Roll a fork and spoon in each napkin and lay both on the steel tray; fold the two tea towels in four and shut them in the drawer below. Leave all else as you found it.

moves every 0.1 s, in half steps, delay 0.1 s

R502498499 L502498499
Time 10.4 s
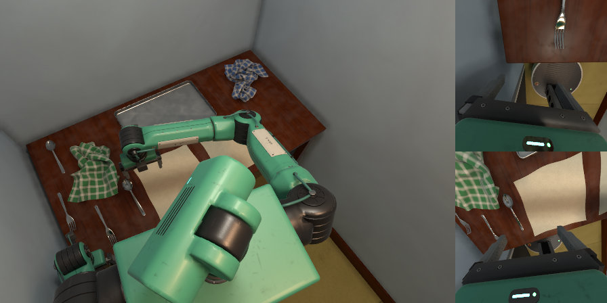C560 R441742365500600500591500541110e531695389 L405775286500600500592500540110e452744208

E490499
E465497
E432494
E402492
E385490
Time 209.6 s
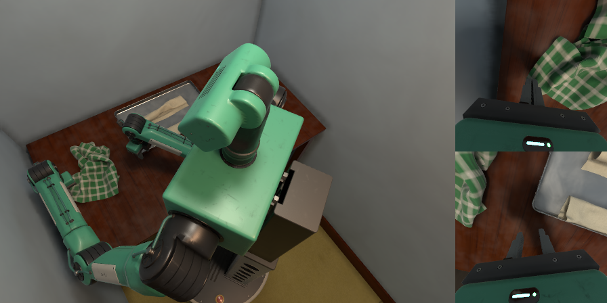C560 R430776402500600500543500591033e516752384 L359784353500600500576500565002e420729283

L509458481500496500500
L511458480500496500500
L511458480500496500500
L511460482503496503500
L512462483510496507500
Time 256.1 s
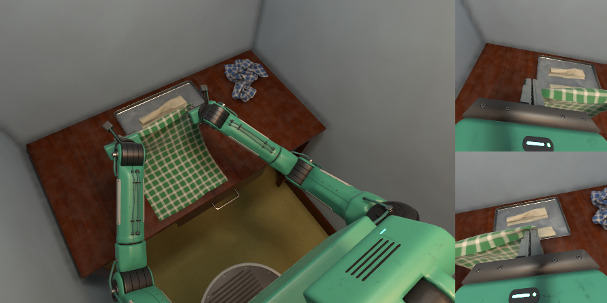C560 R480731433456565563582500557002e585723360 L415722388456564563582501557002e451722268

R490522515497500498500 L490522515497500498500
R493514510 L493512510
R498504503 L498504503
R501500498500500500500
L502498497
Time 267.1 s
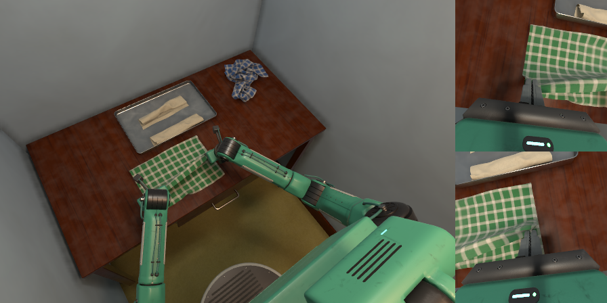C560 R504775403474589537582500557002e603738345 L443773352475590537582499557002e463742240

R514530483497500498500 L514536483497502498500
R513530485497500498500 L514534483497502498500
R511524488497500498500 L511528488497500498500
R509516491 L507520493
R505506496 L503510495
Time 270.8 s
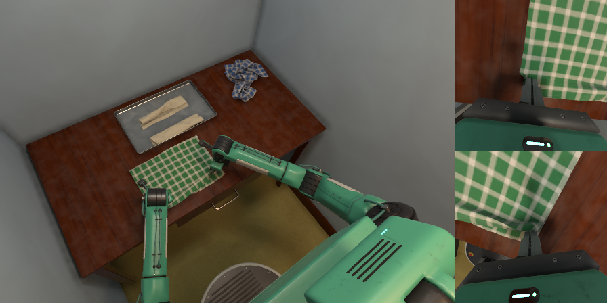C560 R510790394496600505531496595002e598732354 L448791348488598517582500557002e466742245

R503510495493484495500 L498508499495500497500
R502504497496488495500 L500504500
R501502498
hold
hold
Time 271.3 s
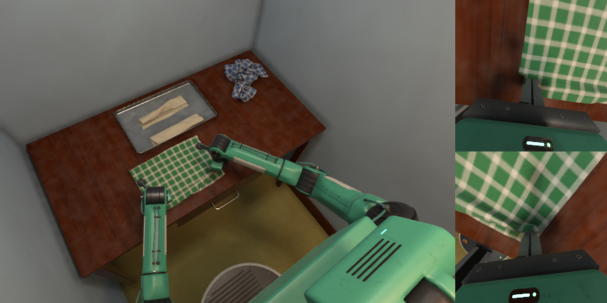C560 R510793394500600500518500598002e595730355 L447793348490598514582500557002e466741248

hold
hold
hold
L500500497
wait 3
R505498496
R506500495 L501500498498500499500
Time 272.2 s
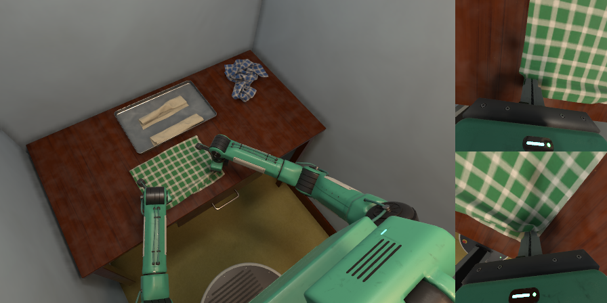C560 R511793394500600500518500598002e596730355 L447793348490598514582500557002e466741247

R507502493 L502502497
R509502491499498502500 L502502497497502498500
R511502491 L502502494
R511502491 L501502496497500498500
R510502493
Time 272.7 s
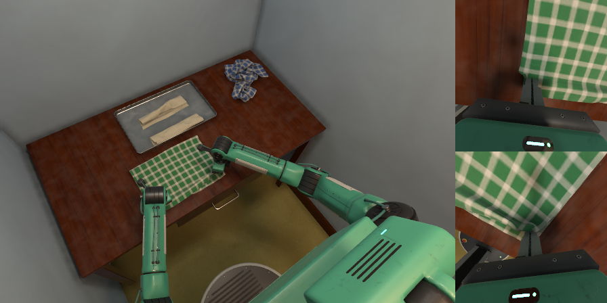C560 R513794392500600500518500598002e598731355 L447794347491599513583500556002e466741248

R507502493 L501500498
hold
hold
hold
R504500501501500498514 L500498497500500500514
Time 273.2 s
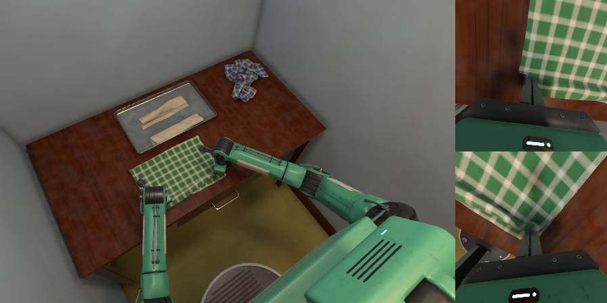C560 R514794391500600500517500598002e600732354 L447794347492599511582500557002e466741248

R507500500501502498515 L498496496500500500516
R506498499
R504494498 L498494496
R504490498 L499492494
R506490499500500500503 L499490494
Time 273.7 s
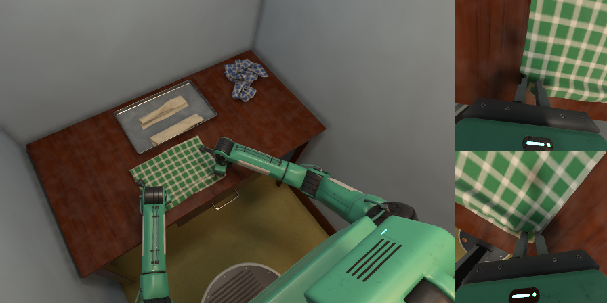C560 R515794391500600500518500598017e600732354 L447794347492599511582500557018e466741248

R504488498 L501488496
R503488495 L501488496500500500503
R502490497
hold
hold
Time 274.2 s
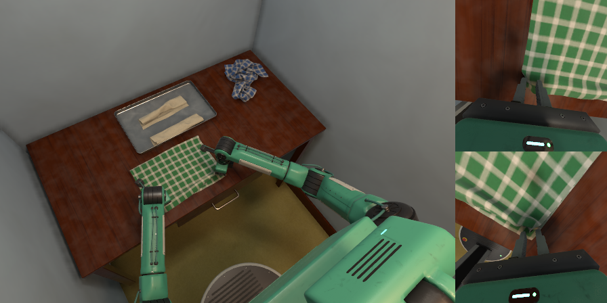C560 R516792391500600500518500598020e602732354 L447792346492599511582500557021e465741247

hold
R500498497
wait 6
R501498496
hold
hold
hold
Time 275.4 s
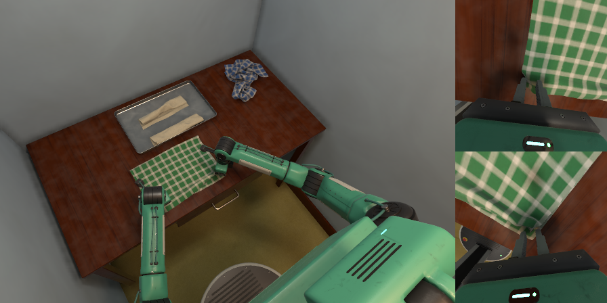C560 R515792391500600500518500598020e601732354 L447792346492599511582500557021e465741247

R503484500500502500503 L500482497
R506468499502504501507 L500466497500500500506
R510450500502508501500 L496450495
R515442503500510500503 L494444491500500500504
R519444508500514500500 L489446487
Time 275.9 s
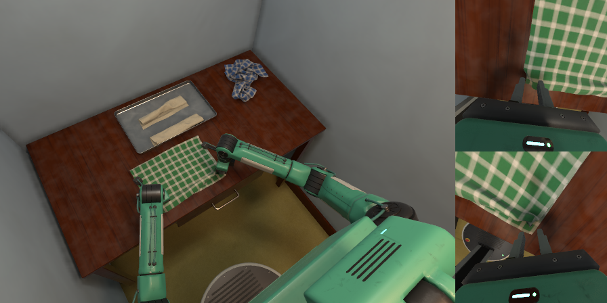C560 R517785391500600500522500597030e603731355 L446785345492599511582500557030e464740247

R522454513500518500500 L489454485498500499500
R529462521500520500500e517488514 L482462480497500498500
R536466528500522500500 L477466474497500498500
R542470537500524500500 L471472468495500497500
R546478540500524500500 L470478466e473488486
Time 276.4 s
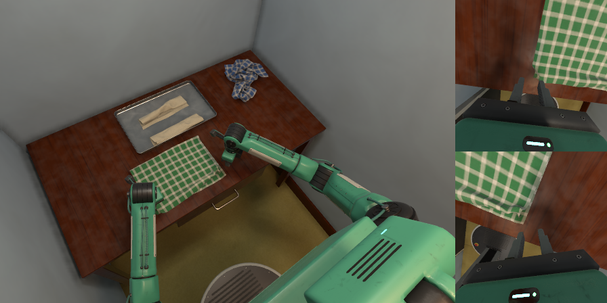C560 R524774397500600500539500592030e609729358 L442774341493599510582500557030e460739245

R542484537500520500500 L472484470497500498500e475490487
R532492528500514500500 L479492478
R517496514 L490498486
L497498493
hold
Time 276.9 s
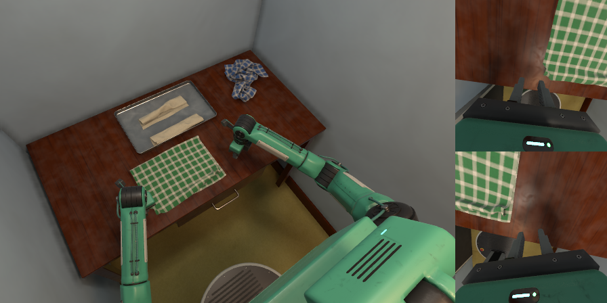C560 R532772404500600500550500587030e614727360 L436772335495600508582500557030e455737241

hold
hold
Re483514486
Re470528469
Re464534460
Re462532461
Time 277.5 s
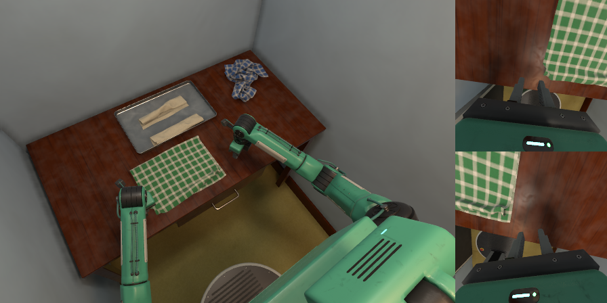C560 R532772404500600500550500587030e611730357 L436772335495600508582500557030e455737241

Re471522472
hold
hold
R501500496
R492498484500504500500 L507498497
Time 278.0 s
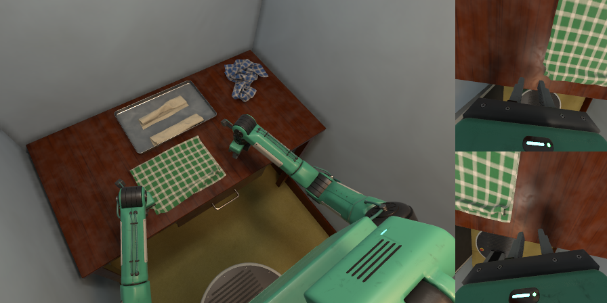C560 R531772404500600500550500587030e607735351 L436772335495600508582500557030e455737241

R480496469502506501500 L513496495500502500500
R464496450502506501500 L522496493
R455496439502508501500 L527494492499504502500
R448496431502510501500 L532496493
R451496431502510501500 L533496491500504500500
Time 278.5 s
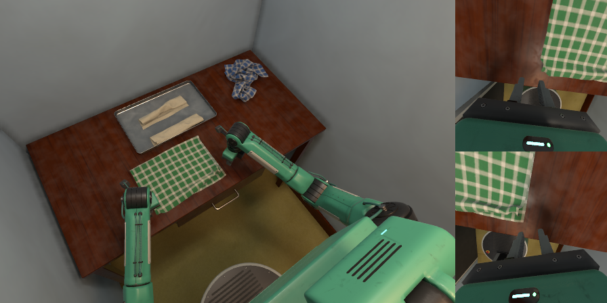C560 R523771393499600501555499584030e603737347 L441771334494600507584501555030e457738240

R451496431502508501500 L531496490498504499500
R451496431503510502500 L530494492498506499500
R448496431503510502500 L532494493
R451496434502510501500 L530496492500504500500
R462496446502506501500 L525496493
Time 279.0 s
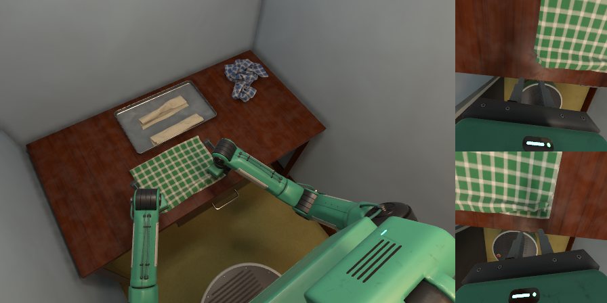C560 R510771376498600504562498578030e594742338 L449770333495600507585501552030e459740239

R473498462502504501500 L518496495500502500500
R488498482
hold
R503498500 L501498498
hold
hold
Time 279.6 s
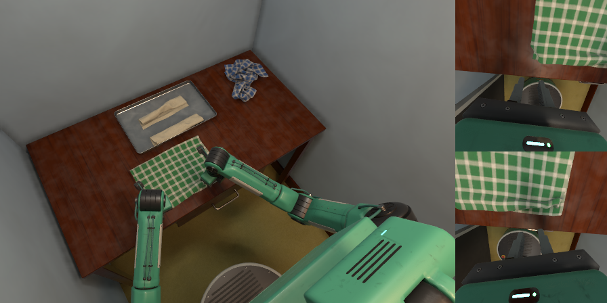C560 R505770369498600505564498577030e590743333 L452770332495600507586501551030e460741239

hold
B502499499
B507497496
B514493491
B521490486
B529486482
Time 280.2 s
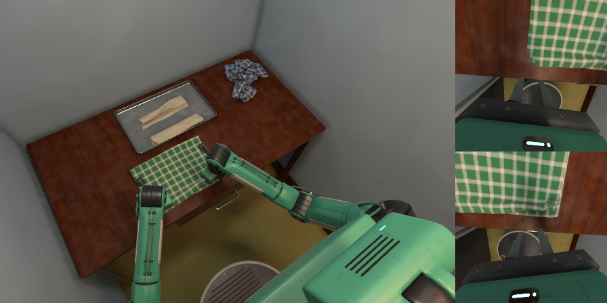C560 R507770374498600505565498576030e590743336 L453770337495600507587501549030e460741243

B535483478
B542479474
B546477471
B551474468
B555472465
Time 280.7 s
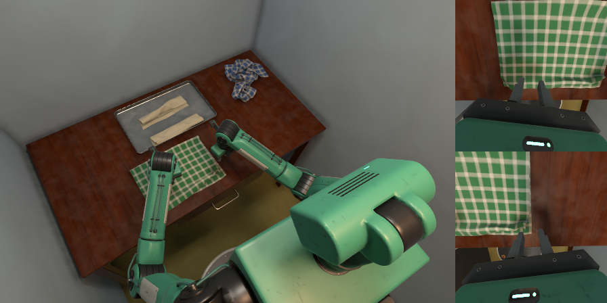C560 R516770402498600505572498569030e595743355 L459770371496600507591501541030e457741273

B559470463
B560469461
B560469461
B561468461
B561469462
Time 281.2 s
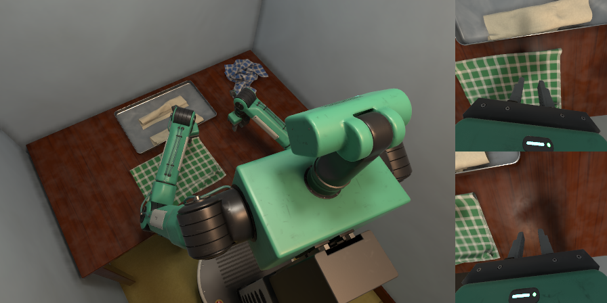C560 R535770442499600505581498559030e607743384 L474770419497600507596501528030e459741321

B559470462
B557471464
R501498498 B553473467
B549475469
B543479472
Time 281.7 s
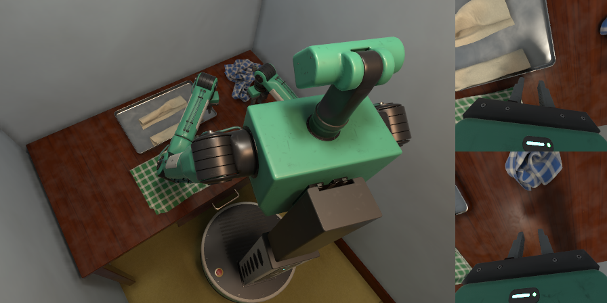C560 R558770478499600505588498548030e622743411 L494770463498600508599501516030e467741369

B537481476
B531485480
B525488485
B518492489
B510495494
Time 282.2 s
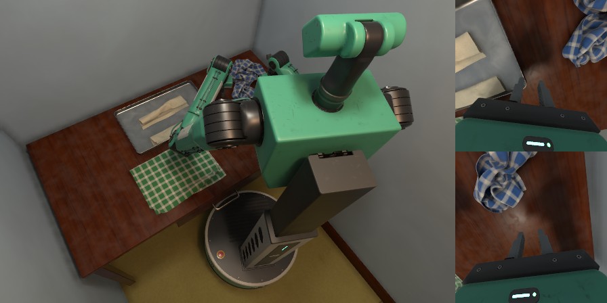C560 R573770497500600505591498541030e633743427 L509770486498600508600501508030e475741397

hold
hold
hold
hold
hold
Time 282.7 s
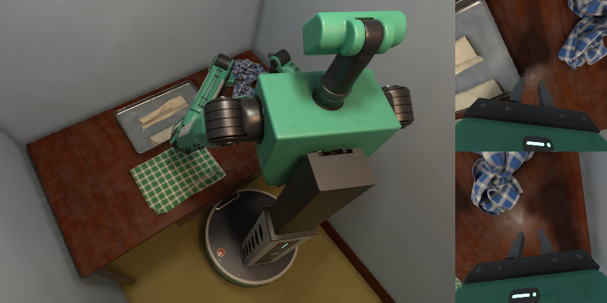C560 R574770498500600506591498541030e634743429 L510770488499600508600501507030e476741401

hold
hold
hold
hold
hold
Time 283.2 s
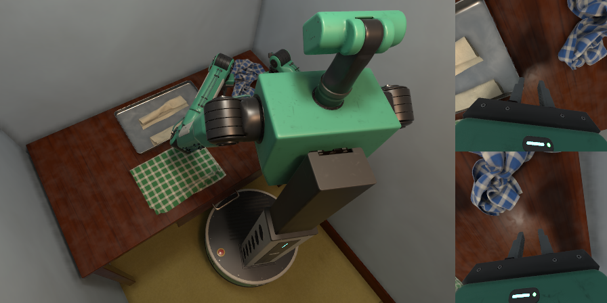C560 R574770498500600505591498541030e634743429 L510770488499600508600501507030e476741401

R492500511500502500500
R484502524498502500500
R474504534498504500500
R467510541496506501500
R464516545496508501500
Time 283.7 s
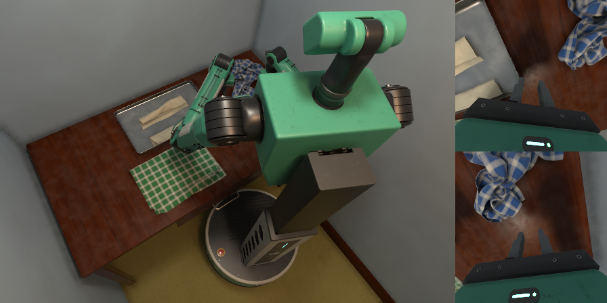C560 R570771504500600504592498538030e630741433 L510770488499600508600501507030e476741401

R467522543496508501500
R472526538498506500500
R474528534498506500500
R475532532498506500500
R477536529500508502500
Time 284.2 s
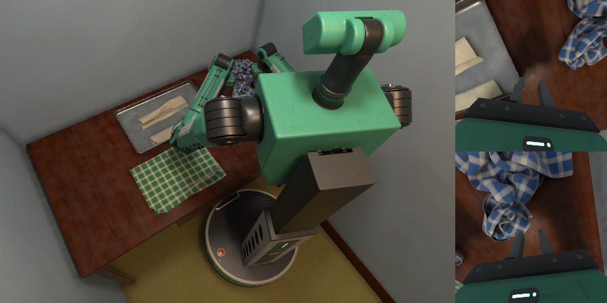C560 R562778515500600500595500533030e620735441 L510770488499600508600501507030e476741401

R484532522
R492524513502504500500
R497512506
hold
hold
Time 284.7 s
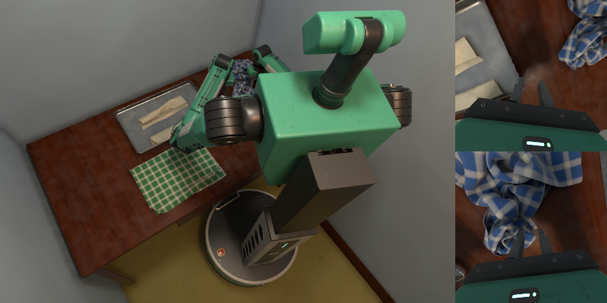C560 R559785519500600500596500529030e614731444 L510770488499600508600501507030e476741401

hold
R499504496500504500500
R495510493500508500500
R491516491500512502500
R493522491500514502500
R497528493500510500500
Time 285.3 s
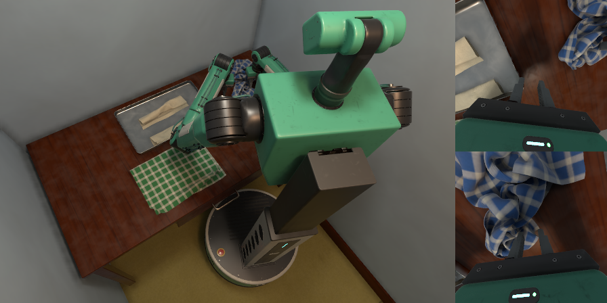C560 R557788518499600500597501523030e612732442 L510770488499600508600501507030e476741401

R499528496500506500500
R500522498
R500514498500502500500
hold
R500500498
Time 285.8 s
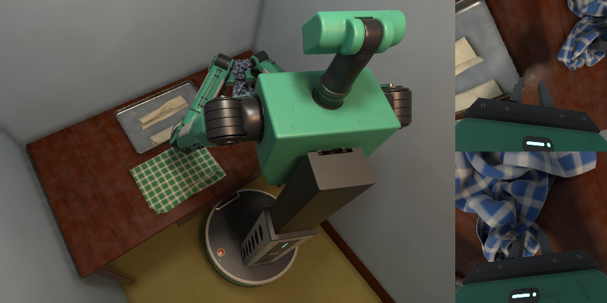C560 R557794518500600499598500518030e611732442 L510770488499600508600501507030e476741401

hold
R502498498
hold
hold
hold
R502498498
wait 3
R502500498
R502502498
R502504498
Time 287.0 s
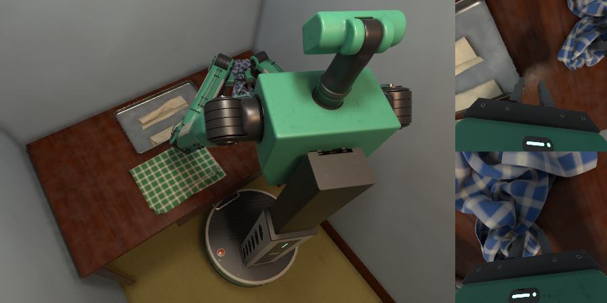C560 R557794518500600500598500518030e611732442 L510770488499600508600501507030e476741401

R502504498
R501504496
R501504496
R503506496
R502504498
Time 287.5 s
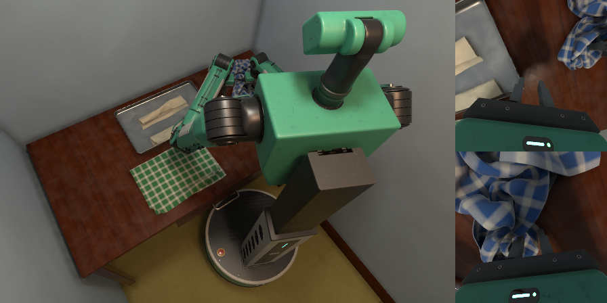C560 R557796518500600500598500518030e611732442 L510770488499600508600501507030e476741401

R502506498
hold
hold
R502504498
R502504498500500500495
hold
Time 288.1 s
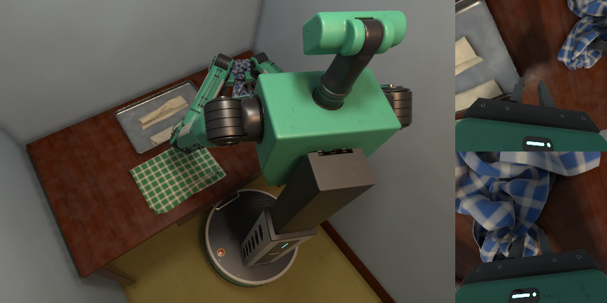C560 R557796518500600500598500518027e611732442 L510770488499600508600501507030e476741401

hold
hold
R503504496500500500496
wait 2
R503506496
R503506496500500500496
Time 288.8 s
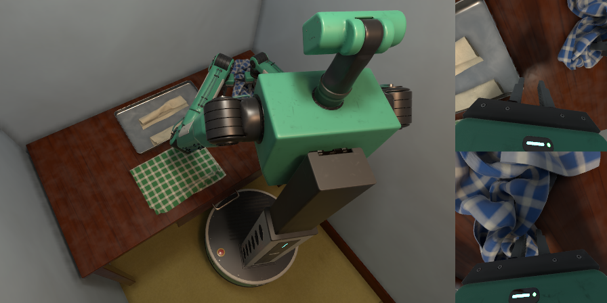C560 R557796518500600500598500518021e611732442 L510770488499600508600501507030e476741401

hold
hold
R505504497
R505504497500500500496
hold
R503506496
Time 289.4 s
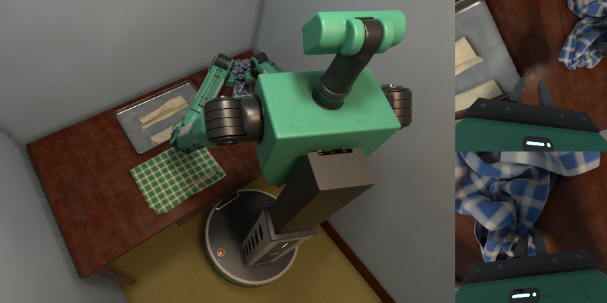C560 R557796518500600500598500518014e611732442 L510770488499600508600501507030e476741401

hold
R503504496500500500496
hold
hold
R503506496
R503506496498500500497
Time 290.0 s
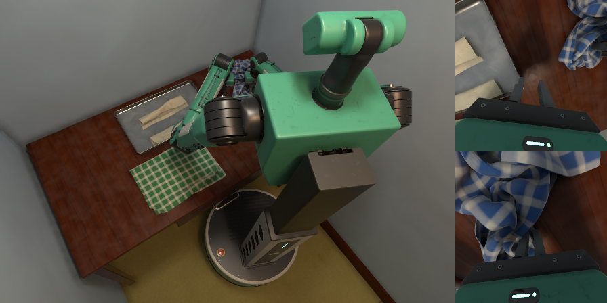C560 R557796518500600500598500518011e611732442 L510770488499600508600501507030e476741401

hold
R504504499
hold
R505504497500500500497
hold
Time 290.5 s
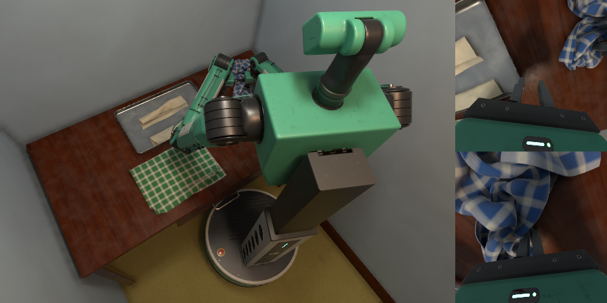C560 R557796518500600500598500518002e611732442 L510770488499600508600501507030e476741401

R503506496500500500504
hold
R505504497500500500495
hold
R503506496
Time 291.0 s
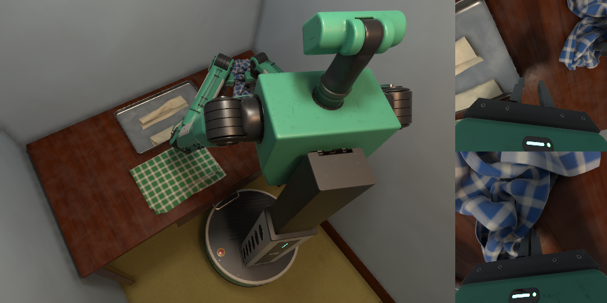C560 R557796518499600500598501518002e611732442 L510770488499600508600501507030e476741401

hold
hold
R503504496
hold
hold
R503506496
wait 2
R505496497
R505486497
R506472499
R508462501500500498500
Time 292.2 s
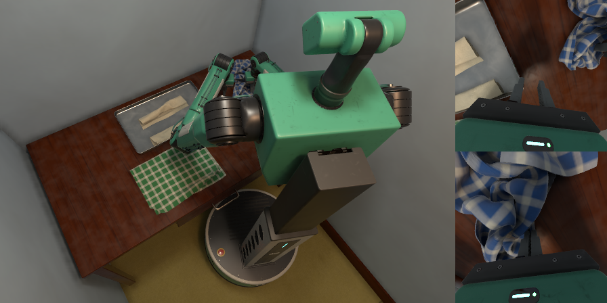C560 R557793518500600500598501518002e612732442 L510770489499600508600501507030e476741401

R512460500
R514462502
R520466503502500502500
R524468504505500505500
R530472505505500505500
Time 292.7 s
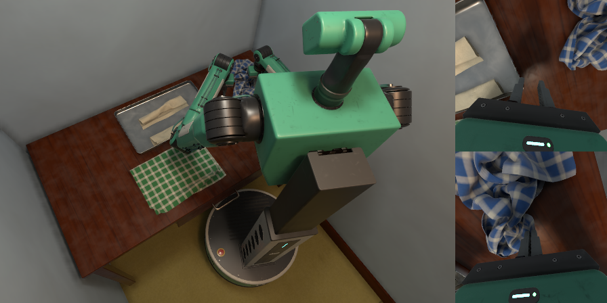C560 R560785519499600501598500518002e614733442 L510770488499600508600501507030e476741401

R534474503506500503500
R538476504506500503500
R536478504505500505500
R536478506505500505500
R534480505506500503500
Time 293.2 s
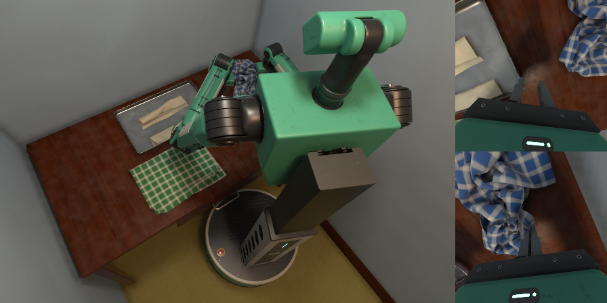C560 R569779520495600506598503519002e622736440 L510770488499600508600501507030e476741401

R536480506506500503500
R534482505506500503500
R528486502504500503500
R520490501504500503500
R512494500
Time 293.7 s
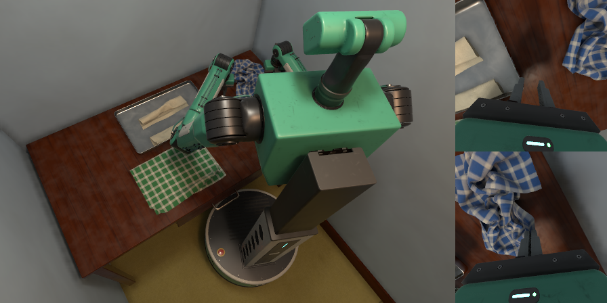C560 R577775522493599510598505519002e629737438 L510770488499600508600501507030e476741401

hold
hold
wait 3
R498498498
hold
hold
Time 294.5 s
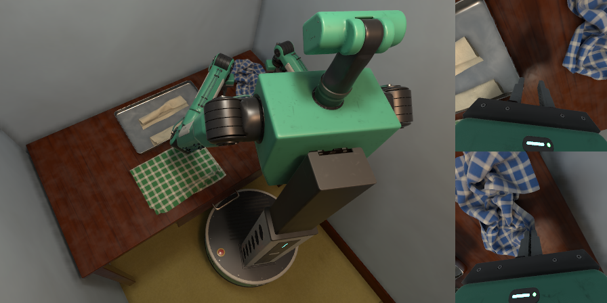C560 R578774522493599511598505519002e630738438 L510770488499600508600501507030e476741401

hold
R502492500502500502500
R504482503504500503500
R504470503505500505500
R503464505507500505500
R503460507509500506500
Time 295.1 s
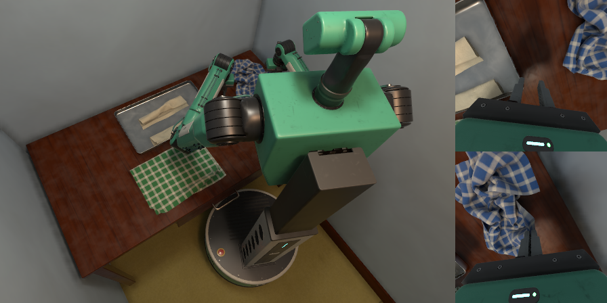C560 R578771523491599513598507519002e631738438 L510770488499600508600501507030e476741401

R503458507509500506500
R503458507509500508500
R503458507509500508500
R501460506509500506500
R499460506509500506500
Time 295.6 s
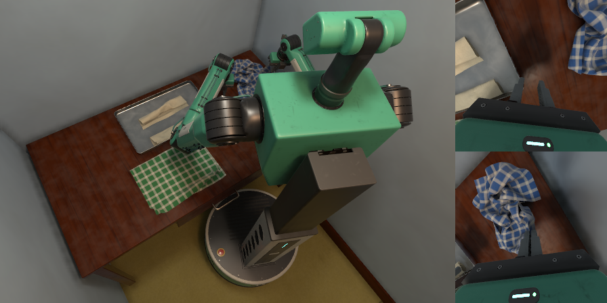C560 R578760525485596522597511520002e633738438 L510770488499600508600501507030e476741401

R499458508509500506500
R499458508509500508500
R499458508509500508500
R499460506511500508500
R499460506511500506500
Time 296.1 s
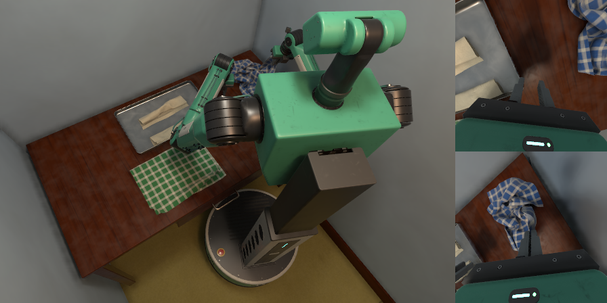C560 R578750527479593530597515521002e634737438 L510770488499600508600501507030e476741401

R499460506509500506500
R497466506507500505500
R497476504505500505500
hold
hold
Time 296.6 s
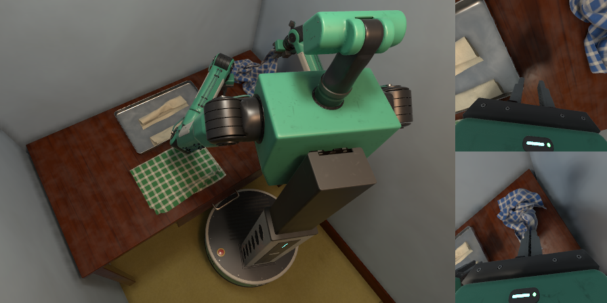C560 R577742529475590535596518522002e634737439 L510770488499600508600501507030e476741401

R500498498
hold
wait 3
R498496502498500500500
R493494505496500497500
R488490510493500495500
